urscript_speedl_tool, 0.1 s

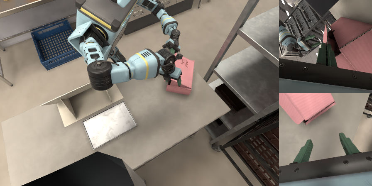R 173 792 498, 31 95 -2, 80 -28 -54, 70. L 205 906 784, -22 0 -97, 78 60 -18, 2. Base. Camera 1010, -2 88 47, 100 2 0

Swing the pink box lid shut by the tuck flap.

speedl(in_tool([0.009, 0.009, -0.041, 0.21, -0.20, -0.53]), a=5) # right
rq_move(89) # right
speedl(in_tool([-0.029, 0.033, 0.003, -0.01, -0.01, 0.77]), a=5) # left
rq_move(255) # left
set_base([0.000, 0.000, 0.00])
